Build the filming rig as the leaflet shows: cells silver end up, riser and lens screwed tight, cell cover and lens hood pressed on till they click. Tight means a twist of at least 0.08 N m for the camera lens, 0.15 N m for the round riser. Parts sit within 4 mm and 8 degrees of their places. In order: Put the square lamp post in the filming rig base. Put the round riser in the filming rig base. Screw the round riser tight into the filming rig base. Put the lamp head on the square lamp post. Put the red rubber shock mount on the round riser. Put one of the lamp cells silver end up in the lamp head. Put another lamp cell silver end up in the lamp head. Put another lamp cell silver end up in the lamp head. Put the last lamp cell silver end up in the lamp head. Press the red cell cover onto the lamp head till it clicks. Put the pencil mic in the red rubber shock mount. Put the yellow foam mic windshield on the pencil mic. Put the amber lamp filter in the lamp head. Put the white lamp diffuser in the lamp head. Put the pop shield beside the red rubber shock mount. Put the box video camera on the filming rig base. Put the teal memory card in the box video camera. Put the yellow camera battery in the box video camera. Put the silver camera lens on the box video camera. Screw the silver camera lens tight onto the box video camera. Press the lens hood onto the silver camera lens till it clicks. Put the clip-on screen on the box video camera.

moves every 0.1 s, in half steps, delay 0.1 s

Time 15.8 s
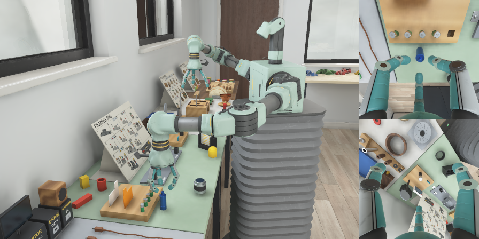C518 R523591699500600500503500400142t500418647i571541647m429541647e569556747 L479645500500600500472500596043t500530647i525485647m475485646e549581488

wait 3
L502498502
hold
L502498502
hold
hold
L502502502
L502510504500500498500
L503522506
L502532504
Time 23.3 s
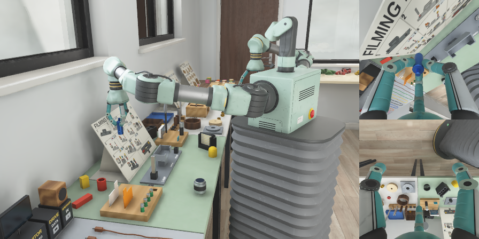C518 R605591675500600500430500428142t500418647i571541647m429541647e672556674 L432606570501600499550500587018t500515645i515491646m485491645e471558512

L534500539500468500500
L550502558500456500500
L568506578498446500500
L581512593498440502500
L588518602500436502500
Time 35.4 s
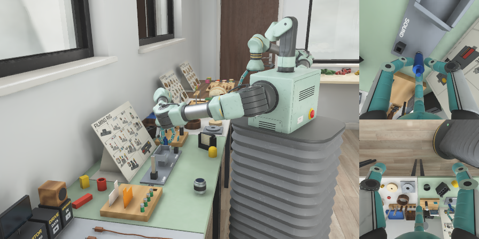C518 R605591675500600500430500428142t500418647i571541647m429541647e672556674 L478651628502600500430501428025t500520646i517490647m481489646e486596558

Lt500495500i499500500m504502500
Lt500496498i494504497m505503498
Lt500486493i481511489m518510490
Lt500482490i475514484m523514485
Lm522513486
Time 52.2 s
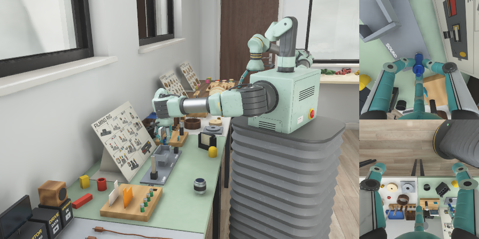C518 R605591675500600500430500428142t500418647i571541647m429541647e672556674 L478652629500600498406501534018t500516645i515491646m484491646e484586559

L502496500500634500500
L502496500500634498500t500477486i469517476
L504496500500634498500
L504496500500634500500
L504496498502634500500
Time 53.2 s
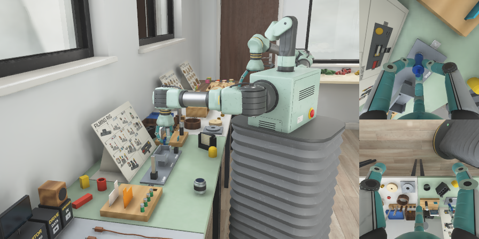C518 R605591675500600500430500428142t500418647i571541647m429541647e672556674 L479652629498600500582502557018t500515645i515491646m484491646e483577560

L503496494500632498500e500492502
L503496494500634500500
L503496494500634500500
L501496494500630500500
L501496494500610498500
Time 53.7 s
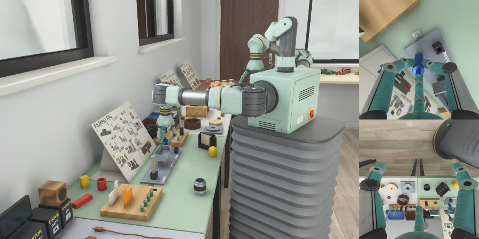C518 R605591675500600500430500428142t500418647i571541647m429541647e672556674 L479652629498600501593502464018t500515645i515491646m484491647e483574559

L502496496500584498500
L502496496500548498500t500478487m534516476
hold
hold
hold
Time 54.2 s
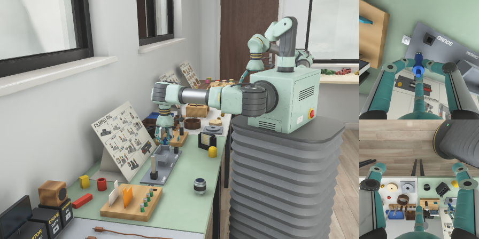C518 R605591675500600500430500428142t500418647i571541647m429541647e672556674 L479652628500600501565501424018t500515645i514491646m484491647e483573559

Lt500483491i475514484m527513484
Lt500494498i491505496m510505496
Lt500501500i501500500m499500500
L502496496t500502500i502499500m499499500
Lt500503499i502499499m498499499
Lt500504499i503498499m498499499
Lt500505500i504498500m497498499
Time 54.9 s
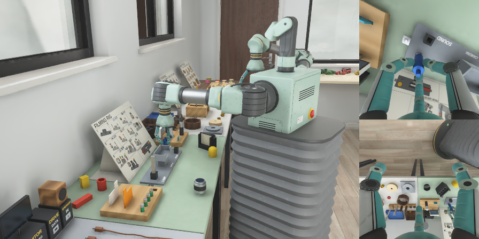C518 R605591675500600500430500428142t500418647i571541647m429541647e672556674 L479652628500600501565501424025t500519645i517489646m480489647e483573559

Lt500505501i504498501
hold
Lt500502501m500499500
L500498496500496500500i501500500
L502498498500476500500
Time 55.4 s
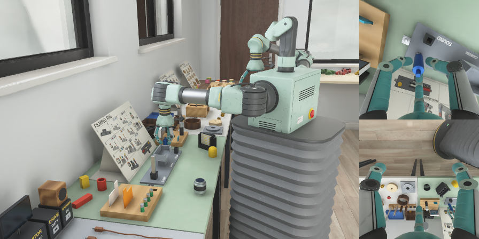C518 R605591675500600500430500428142t500418647i571541647m429541647e672556674 L479652628500600501566501425034t500524646i521487647m478487646e483573559

L502498498500450500500
L502498498500414502500e502518502
L502498498500386502500
L502498498500372500500
L500494500502368500500
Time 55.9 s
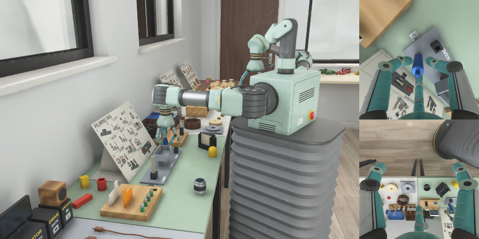C518 R605591675500600500430500428142t500418647i571541647m429541647e671557674 L480652629499600501599501485034t500525646i521487647m478487646e483575559

L500496500502366500500
L498498500500366502500
L498498500500366502500
L500498498500366500500
L498498496502366500500
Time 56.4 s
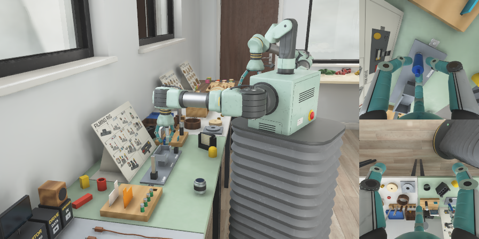C518 R605591675500600500430500428142t500418647i571541647m429541647e671557674 L479652629498600499559502581034t500525646i521487647m478487646e483578560

L498496496500366500500e509526505
L498498496500366502500
L498498496500366500500
L497502494500366502500
L497498494500368500500
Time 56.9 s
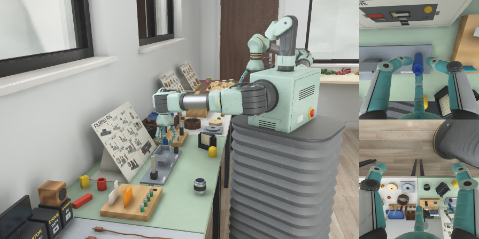C518 R605591675500600500430500428142t500418647i571541647m429541647e672556674 L478652629500600498455502589034t500525646i522487647m478487646e484583560

L500496496500368500500
L499496494500366500500
L499498494500366502500
L499496494500366502500
L501498494500366500500
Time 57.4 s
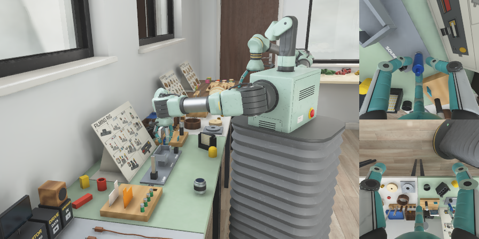C518 R605591675500600500430500428142t500418647i571541647m429541647e672556674 L478652629501600498400501501034t500525646i521487647m478487646e484588559

L501498494500370500500
L501498494500392500500e506528499
L502498496500418502500t500496500i496502500m503502500
L502498496500452500500t500495500i496503500m504502500
Lt500495500i496503500m504502500
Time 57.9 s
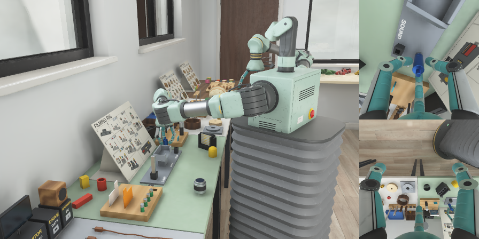C518 R605591675500600500430500428142t500418647i571541647m429541647e672556674 L478652628502600499429501429028t500521647i519489647m480488646e485593558

Lt500495500i496503500m504503500
Lt500495500i495502500m504503500
Lt500495500i499500500m499500500
Lt500495497i492504496m507504496
Lt500486492i480511488m520511488
Lt500477486i470517478m530517479
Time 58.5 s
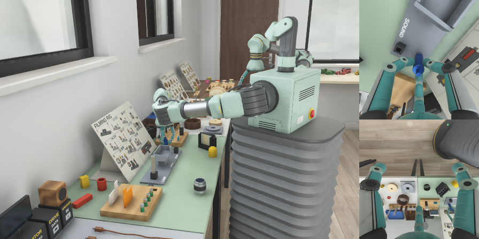C518 R605591675500600500430500428142t500418647i571541647m429541647e672556674 L478652628502600500430501428021t500516646i516491647m483490646e485593558

Lt500476485i469518476m531518477
hold
Lt500477486m530517478
hold
Li469516477
L502496498502504500500
L502496498502524500500
L500496498500550500500
L500496500500586500500
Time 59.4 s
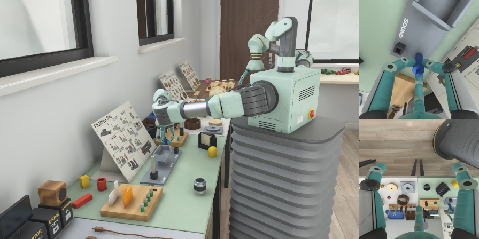C518 R605591675500600500430500428142t500418647i571541647m429541647e672556674 L478652628502600500424501435018t500515645i515491646m484491646e484592558

L500496500500614500500
L500496500500630500500
L500496500500634500500
L502496502500634500500
L502496502502634500500
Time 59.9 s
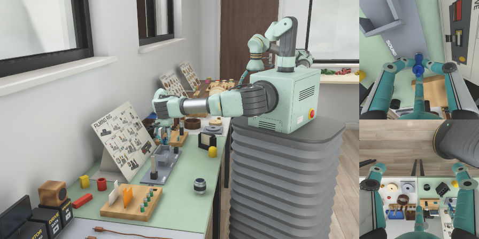C518 R605591675500600500430500428142t500418647i571541647m429541647e672556674 L478652629501600498403501524018t500515645i515491646m484491646e484586560

L504496500502634500500
L504496500500634500500e503484508
L504496500500632500500i470518477m532515478
L506496499500632500500
L506494497500634500500
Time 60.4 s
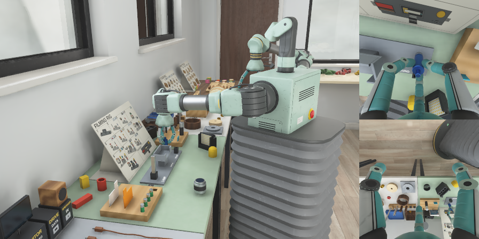C518 R605591675500600500430500428142t500418647i571541647m429541647e672557674 L478652629499600498476502597018t500515645i515491646m484491646e484581560

L506496497500634500500
L506496495500634498500
L504496496500634498500
L504496496500634498500
L503496494500634500500e500492500
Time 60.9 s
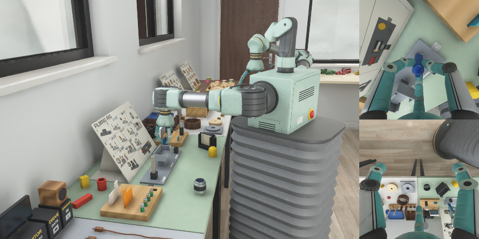C518 R605591675500600500430500428142t500418647i571541647m429541647e672557674 L479652629498600499575502566018t500515645i515491646m484490646e483577560

L503496494500634500500
L501496494500634500500
L501496494500634498500
L501496494500630498500
L501496494500610498500
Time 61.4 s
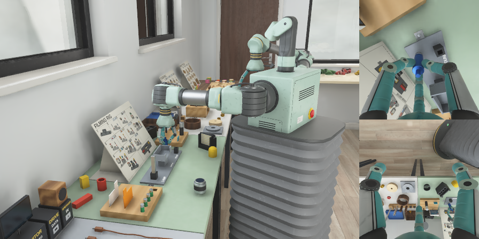C518 R605591675500600500430500428142t500418647i571541647m429541647e672556674 L479652629499600501593502464018t500515645i515491646m484491646e483574559

L500496496500582500500
L500496496500548500500
hold
hold
hold
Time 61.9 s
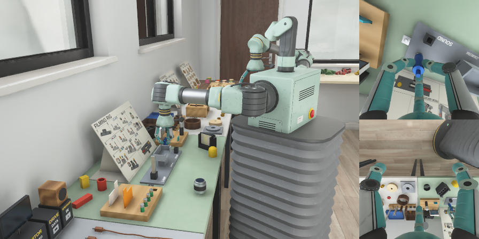C518 R605591675500600500430500428142t500418647i571541647m429541647e672556674 L479652628500600501565501424018t500515645i515491646m484491646e483573559

Lt500483491i476514484m526512485
Lt500494497i491505496m509504496
Lt500501500i501500500m499500500
L502496496t500502500i502499500m499499500
Lt500503500i502499500m498498500
Lt500503500i503498500m497498500
Lt500505500i504498500m496498500
Lt500505501m497498500
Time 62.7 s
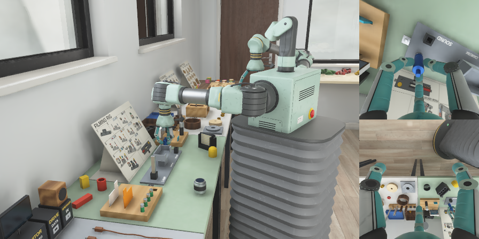C518 R605591675500600500430500428142t500418647i571541647m429541647e672556674 L479652628500600501565501424027t500520646i519489646m480488646e483573559

Lm499499500
Lt500502500i501499500
hold
Lt500501500
L500498498500496500500
L502498498500476500500
L502498498500450500500
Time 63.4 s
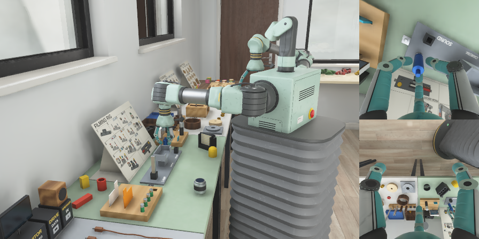C518 R605591675500600500430500428142t500418647i571541647m429541647e672556674 L479652628500600501567501426034t500525646i521488647m478487646e483573560

L502496498502414500500
L502496498502386500500e503518506
L502498498500372500500
L500498500500366500500
L500500500500366502500
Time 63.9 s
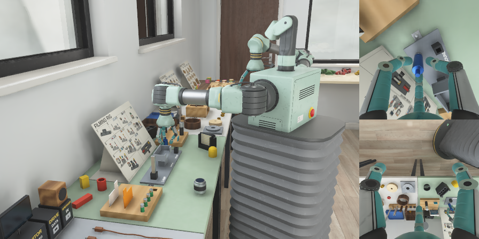C518 R605591675500600500430500428142t500418647i571541647m429541647e672555674 L479652629499600501600501496034t500525646i521487647m478487646e483575560

L500498500500366502500
L500496498500366500500
L498498498502366500500e505524510
L498496498502366502500
L498498496500366502500
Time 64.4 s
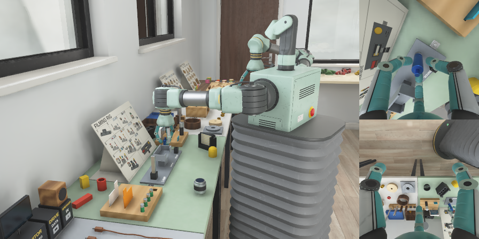C518 R605591675499600500430500428142t500418647i571541647m429541647e672556674 L479652629498600499549501587034t500525646i521487647m478487646e484580560

L498494496500368500500
L498498496500368500500
L498498496500366500500
L498498496500366500500e506526503
L499498494500366500500
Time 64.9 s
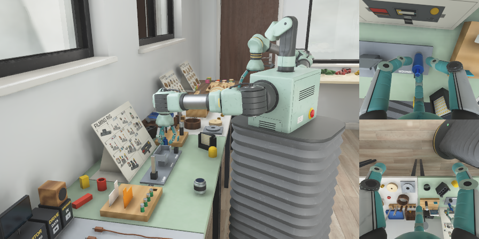C518 R605591675500600500430500428142t500418647i571541647m429541647e672556674 L478652629500600498446502584034t500525646i521487647m478487646e484583560

L499498492500370500500
L499496494500390502500
L500496496500418502500t500496500i497502500m503502500
L502498496500454500500i496503500m504502500
L502498496500480500500t500495500m504502500
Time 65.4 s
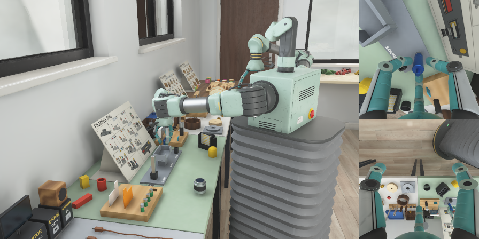C518 R605591675500600500430500428142t500418647i571541647m429541647e672556674 L478652629501600498401501511031t500523646i520488647m479488646e484587559

Lt500495500i496502500m504502500
Lt500496500i496502500m504503500
Lt500495500i499500500m504503500
Lt500496498i494503497m505503497
Lt500487493i482510490m517510490
